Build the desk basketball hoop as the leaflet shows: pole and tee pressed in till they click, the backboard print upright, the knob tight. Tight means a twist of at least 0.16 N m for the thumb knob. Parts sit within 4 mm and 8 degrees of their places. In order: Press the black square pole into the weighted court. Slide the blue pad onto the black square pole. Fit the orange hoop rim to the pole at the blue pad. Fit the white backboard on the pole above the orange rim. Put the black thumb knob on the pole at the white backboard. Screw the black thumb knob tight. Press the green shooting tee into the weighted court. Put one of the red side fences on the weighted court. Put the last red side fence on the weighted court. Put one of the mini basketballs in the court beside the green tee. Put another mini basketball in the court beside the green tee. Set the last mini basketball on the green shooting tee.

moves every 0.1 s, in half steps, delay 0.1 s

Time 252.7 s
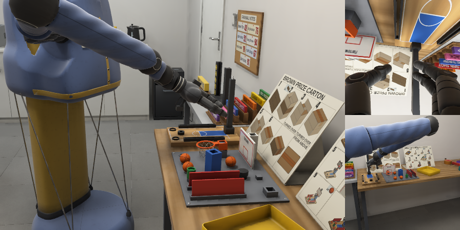C518 R546603575582555516479502598055t500461676i515538678m485538678e412505487

R471504397498488512500
R472502401496488513500
R472502401496488513500
R472502401498490512500e427520486
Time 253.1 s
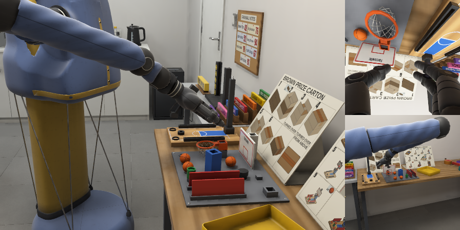C518 R539605552575562522470502595058t500459676i515539678m485539678e391508481

R472502399498490512500e436520489
R470504401496488513500e451504495
R472504405495488511500e464492499
R475502407495490511500e467492499
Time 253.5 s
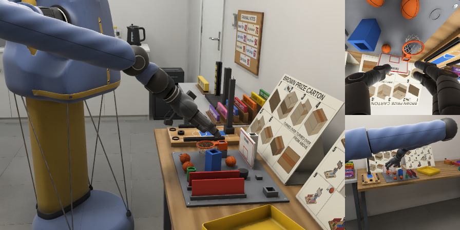C518 R533606530568569527462501592058t500459676i515539678m485539678e377510479

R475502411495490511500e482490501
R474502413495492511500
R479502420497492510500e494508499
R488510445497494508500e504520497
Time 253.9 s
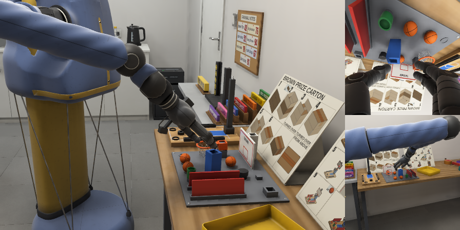C518 R527607510560574530455501589058t500459676i515539678m485539678e371508479

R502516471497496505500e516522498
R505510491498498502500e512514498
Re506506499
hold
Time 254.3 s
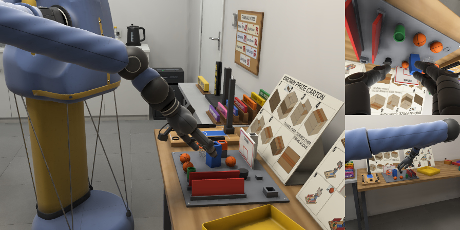C518 R527610504557576531452499588058t500459676i515539678m485539678e372511479

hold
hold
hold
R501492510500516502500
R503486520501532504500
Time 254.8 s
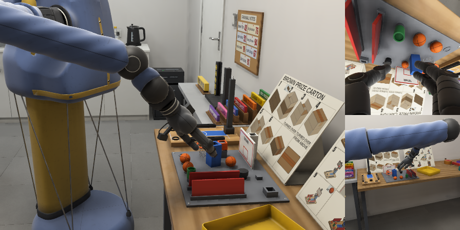C518 R527610504557576531453500588058t500459676i515539678m485539678e372511479

R504484530501542506500e504494501
R507484535501550508500e521488503
R509486537503554508500e535484505
R509490537503554508500
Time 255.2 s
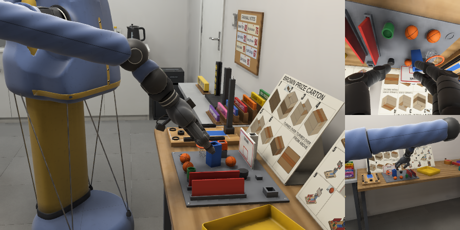C518 R528608508561578514481497598058t500459676i515539678m485540678e373509479

R509492535501552508500
R509492537501550508500
R509494537501550508500e587472518
R509496535501548508500e592462523
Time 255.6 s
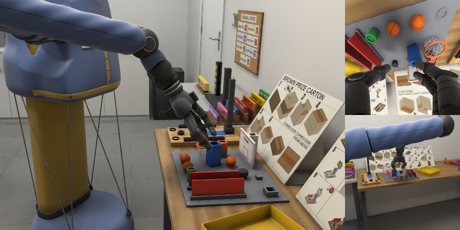C518 R530607515558581493520495598058t500459676i515540678m485540678e384505481

R509496533501546508500
R508498531501544508500
R508500531501544508500
R508500529501542510500
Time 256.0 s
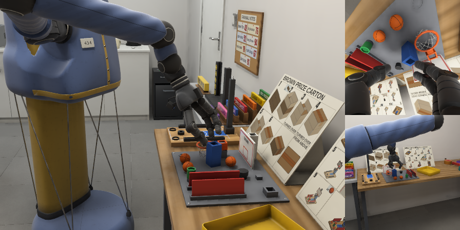C518 R532606521548584476553494585058t500459676i515540678m485540678e404497486

R508500529499542510500e601474546
R508500529499540508500e598480549
R510502531501540508500e595474555
R510502527501538508500e590456564
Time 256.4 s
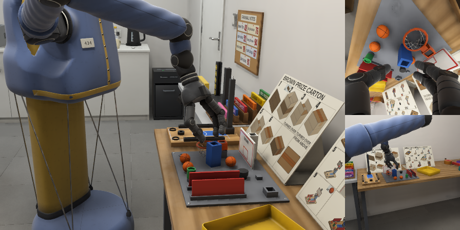C518 R533607526535587464576496565058t500459676i515540678m485540678e425492496

R507500523501534506500e575460558
R505498520501528506500e557472546
R502498512501516504500e534486529
hold
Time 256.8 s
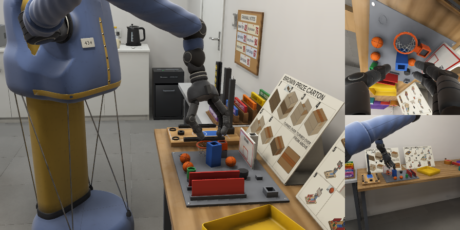C518 R534608531521588458590499543058t500459676i515540678m485540678e441484508

hold
hold
hold
hold
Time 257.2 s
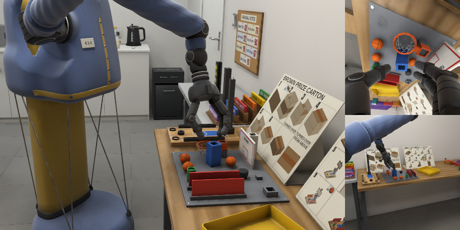C518 R535608531520588458591500541058t500459676i515540678m485540678e442482509

R499498504
R499498504
hold
hold
R501510494498500500500
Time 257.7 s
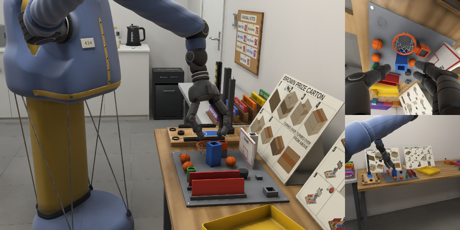C518 R535608531519588458591500541058t500459676i515540678m485540678e443483509

R502524486
R503532481498498500500
R505530481
R506528485
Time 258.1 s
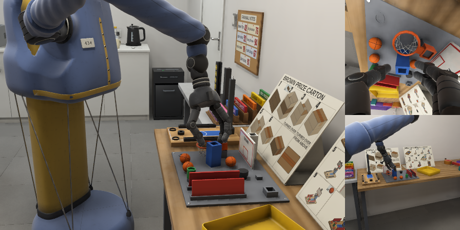C518 R535614528519588457591501542058t500459676i515540678m485540678e443486508

R505524489
R503512495e502508498
Re502502500
hold
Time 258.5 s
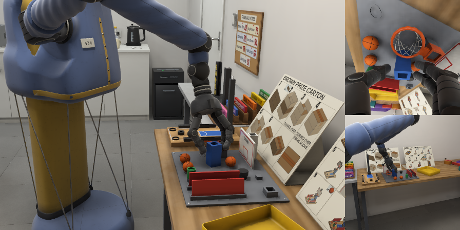C518 R537619525520588457591501542058t500459676i515540678m485540678e444489508

hold
Rt500503500i500496500m500496500
Rt500511500i500489500m500489500
Ri500489500m500489500
Rt500511500i500489500m500489500
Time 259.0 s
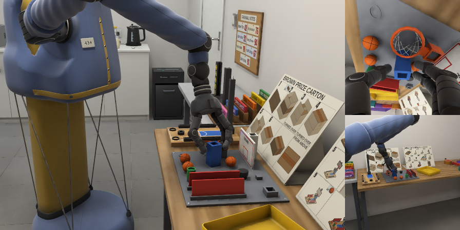C518 R536618525520588457591500542050t500463676i515535678m485535678e444489508

Rt500502500i500498500m500498500
Rt500508497i500494498m500494498
Rt500517494i500488496m500488496
Rt500521493i500484495m500484495
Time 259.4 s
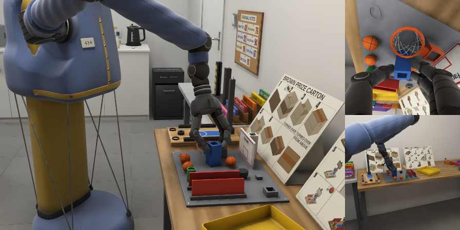C518 R536618525520588457591500542035t500471676i515528678m485528678e444489508

R498492502t500519493
R498476502t500520493i500483495m500483495
R498456502500500498500
R501444504
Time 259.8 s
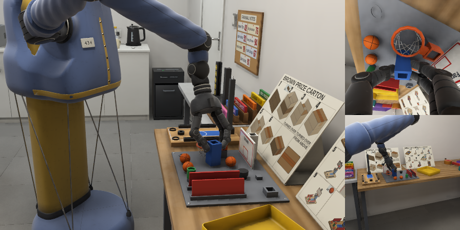C518 R536617525520588457591500542032t500473675i515527677m485527677e443488508

R501442506500498500500
R502440516500492500500e484468504
R508434531500484500500e483462506
R516428556500470500500e483464506
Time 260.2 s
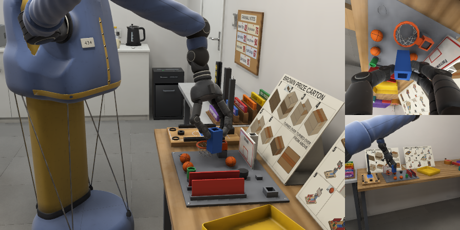C518 R537605526522588458589499545032t500473675i515527677m485527677e439481508

R522426574500460500500e483464506
R525426579500456502500e485466506
R526428583500456502500e484470504
R526426581500456500500e482472504
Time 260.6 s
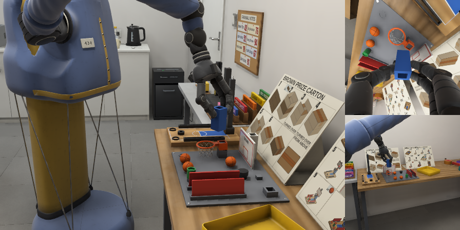C518 R541590541532588465574500567032t500473675i515527677m485527677e436472510

R526428581502454500500e480474503
R525426579502454500500e482476503
R527426579502456500500e486478504
R528426581502456500500e491480507
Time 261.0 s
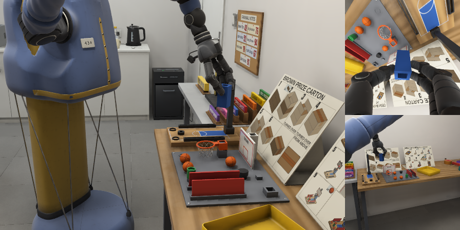C518 R547574558542588477548500588032t500473675i515527677m485527677e433465512

R527430579500456500500e493484507
R527434575502458500500e497486508
R524438573502458500500
R524444573502460500500
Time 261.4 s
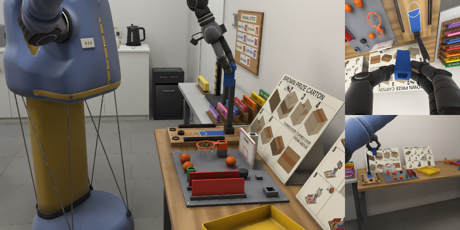C518 R553559575546588492517500599032t500473675i515527677m485527677e432459516

R524458569502466500500
R518480556500474500500
R514500542500482500500e515506504
R507504523502490500500e506508499
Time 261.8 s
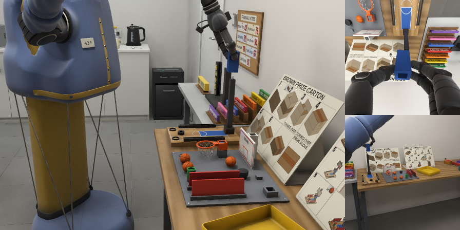C518 R558551589546588504491500600032t500473675i515527677m485527677e435457519

hold
hold
hold
hold
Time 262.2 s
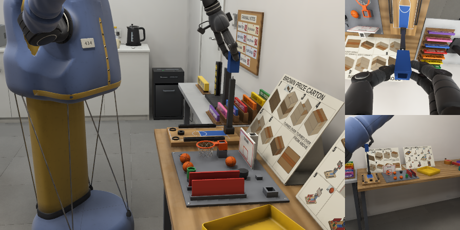C518 R559552592546588507487499599032t500473675i515527677m485527677e436457519

R499502504
R498508502
R500510502
R500508502
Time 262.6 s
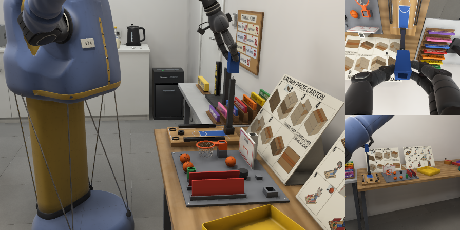C518 R559553592546588507487499599032t500473675i515527677m485527677e436458519

R498508502
R498510502
R498510502
R498508502
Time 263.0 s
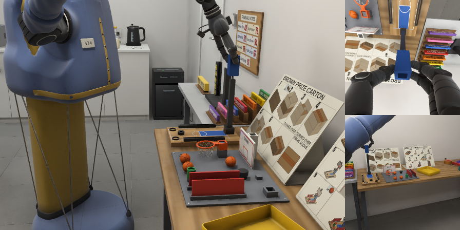C518 R559556592546588507487499599032t500473675i515527677m485527677e437460518

R498508502
R498510502
R500510502
R500508502
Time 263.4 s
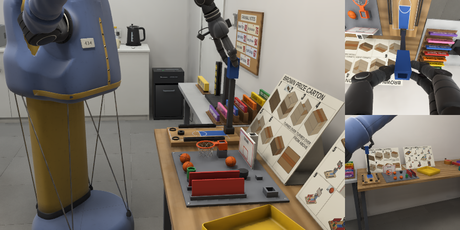C518 R559558592546588507487499599032t500473675i515527677m485527677e437461518

R498508502
R498510502
R499508504
R499502504
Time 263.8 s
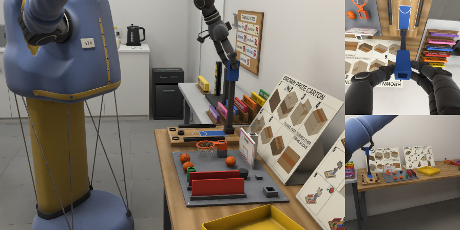C518 R559560591546588507487499599032t500473675i515527677m485527677e438462517

hold
hold
R498522502e505512495
R498550502e513526492
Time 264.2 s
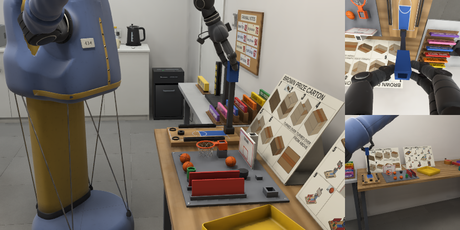C518 R559561592546588507487499599032t500473675i515527677m485527677e438463517

R501566504e518540487
R501572504e520546487
R498576502e520546487
R499578504500500498500e520548487
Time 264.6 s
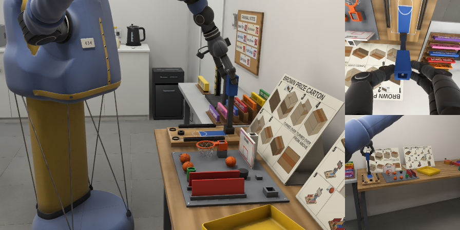C518 R559577591546589507487499599032t500473675i515527677m485527677e442469516

R499576504e521550489
R496578503e521552491
R498576502e521552491
R498572502e519552491
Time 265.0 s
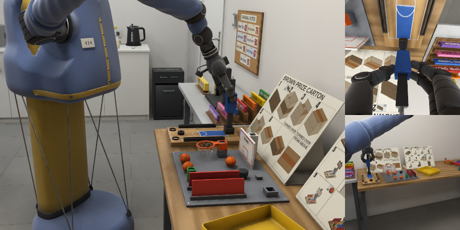C518 R559594592547588507487499599032t500473675i515527677m485527677e447479514

R499562504e515546492
R498546502
R498528502
R498516502
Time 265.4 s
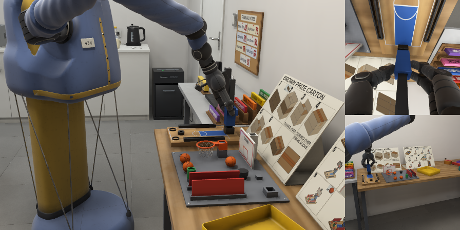C518 R559607592547588507487499599032t500473675i515527677m485527677e451488513

R498506502
hold
R500498502
hold
Rt500515495i500487496m500487496
R498496502t500505499i500496499m500496499
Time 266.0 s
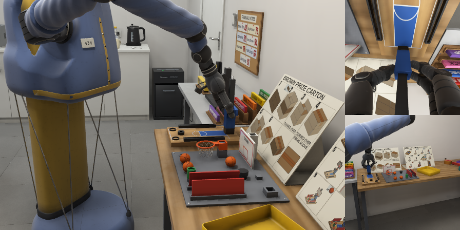C518 R559609592547588507487499599032t500473675i515527677m485527677e451490513

R496494503t500499500i500501500m500501500
R496492503t500498500i500502500m500502500
R494488503t500497500i500503500m500503500
R486474502t500497500i500504500m500504500
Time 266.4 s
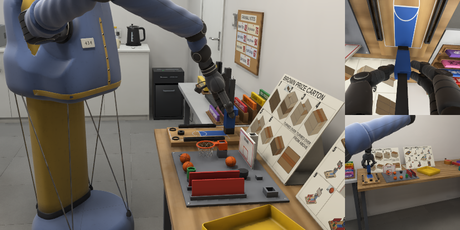C518 R558608592547588507487499599037t500470676i515529678m485529677e451489513

R474460500t500493500i500507500m500507500
R452460493499500496500t500493500i500506500e454474476
R435470481499500494500i500505500m500504500
R439492456501500492500
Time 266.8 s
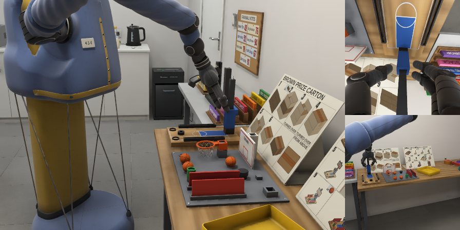C518 R551601590549587506487500599051t500463676i515536678m485536678e445484510

R458512429501500492500
R472522415501500492500m500501500e417540439
R480522414501500492500e418540445
R485520419501500492500e420542451
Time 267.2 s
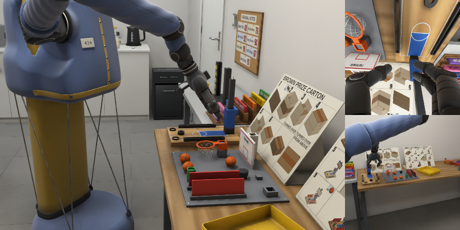C518 R542603574554584507487500599053t500462676i515537678m485537678e428489498

R487522419501500492500e423544456
R489518419501500492500
R486520417501502492500
R486522417501502492500
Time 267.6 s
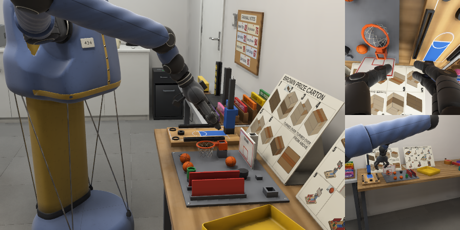C518 R540608556559580508487500599053t500462676i515537678m485537678e411497489

R489520423501500494500e432536473
R498522446499500494500e462526485
R508522471
R507514489
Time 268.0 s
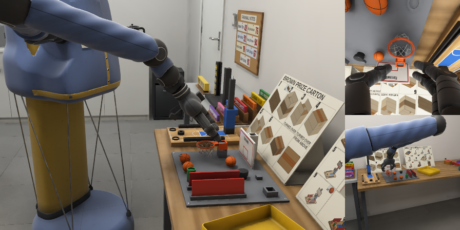C518 R538614541562578508487500599053t500462676i515537678m485537678e398504483

hold
hold
hold
R511512507
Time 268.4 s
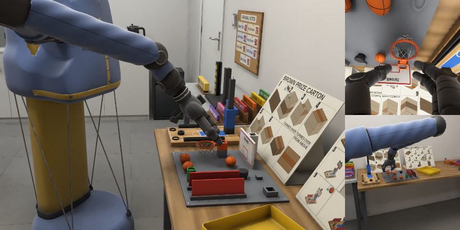C518 R539615540563578508488500599053t500462676i515537678m485537678e398506483

R523528509t500503500i500498500m500498500
R527534508502500500500t500499500i500501500m500501500
R523526507t500502500i500498500m500498500
R511514505500500498500t500499500i500500501m500500501
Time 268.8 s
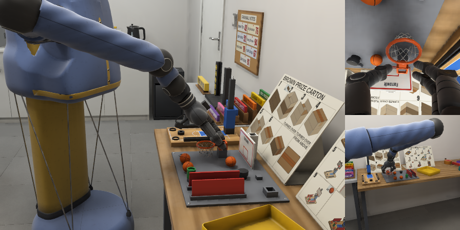C518 R544621541562578508488499599052t500462676i515537678m485537678e403509484

hold
hold
hold
Rt500503501i500495500m500495500
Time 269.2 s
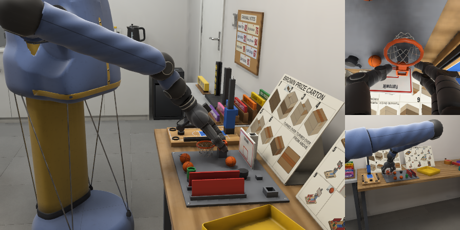C518 R545622541563577508488500599053t500462676i515537679m485537678e404511484

Rt500511501i500487500m500487500
Rt500511500i500487499m500487499
Rt500512500i500488500m500488500
Rt500506499i500495499m500495499
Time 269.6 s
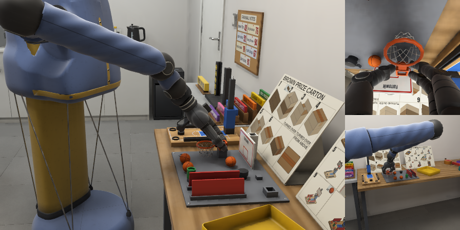C518 R545622541563577508488500599031t500472677i515525678m485525678e404511484

Rt500512496i500491497m500491497
R500496502t500519492i500485494m500485494
R500492502501498504500i500487495m500486495
R499484504501498508500t500518493i500486495m500485495
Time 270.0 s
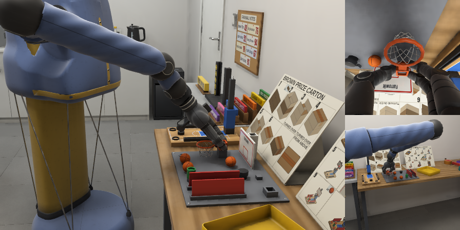C518 R545622541563577508487499599025t500475676i515522678m485522678e404511484

R501464506501498510500i500485495e511468509
R502444512501498508500t500518493e510456511
R506426531499500506500
R511418551
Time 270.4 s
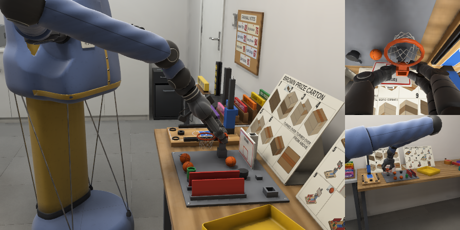C518 R545614543558581510486498599024t500476676i515522678m485522678e406504485

R516412558e527452520
R517412562e530448524
R517410562e528446526
R517412562e526448527
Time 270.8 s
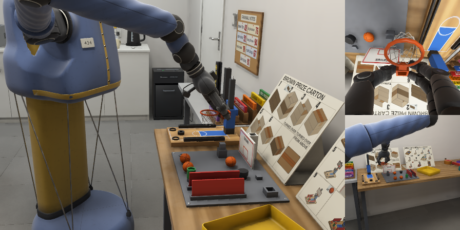C518 R548595555558581509487498599024t500476676i515522678m485522678e412493490

R517412560e524448527
R517414560e526450529
R515418563e527452531
R515424565e527454533
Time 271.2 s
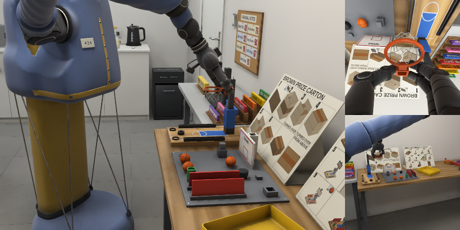C518 R552577568558581509487498599024t500476676i515522678m485522678e418480497

R517434566e531460534
R517444566e533466532
R518464570e539474533
R518482568e543482532
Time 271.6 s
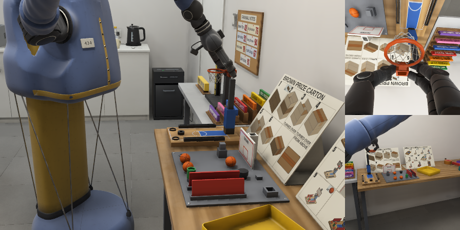C518 R556564582557581509487498599024t500476676i515522678m485522678e425470505

R514500557e538496523
R510506539e528504514
R503506520e512508502
R499500508e504508497
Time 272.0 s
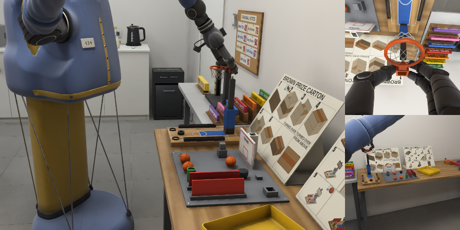C518 R558565592557582509487498599024t500476676i515522678m485522678e433467511

Re499506496
hold
R501498504
R501502504
R500506502
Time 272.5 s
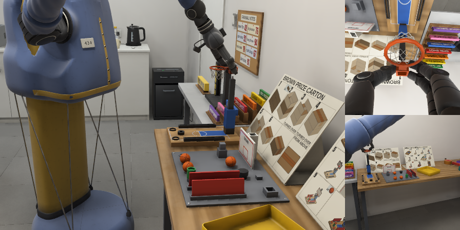C518 R558565592557581509487498599024t500476676i515522678m485522678e434467511

R500508502
R500510502
R499510504
R499508504
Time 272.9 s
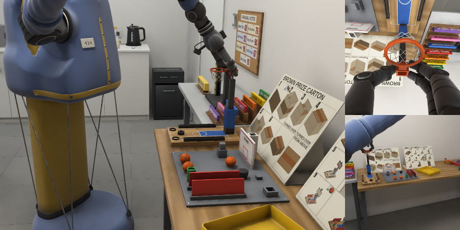C518 R559567592557581509487498599024t500476676i515522678m485522678e435469511

R498508502
R498510502
R498510502
R500508502
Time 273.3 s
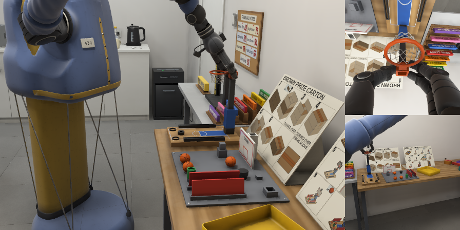C518 R559569592557581509487498599024t500476676i515522678m485522678e435470511

R500508502
R499508504
R499508504
hold
